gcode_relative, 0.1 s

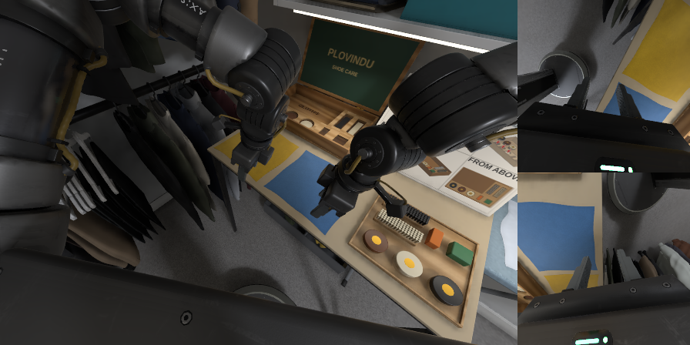R 359 -93 1053, 8 20 -98, -94 35 0, 48. L 430 99 1053, 8 19 -98, 94 -35 0, 48. Base. Head 10 52. Camera 120 15 1446, 61 11 -79, 18 -98 0

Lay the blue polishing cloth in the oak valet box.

M100 (base) 17.7 -0.3 -1.8
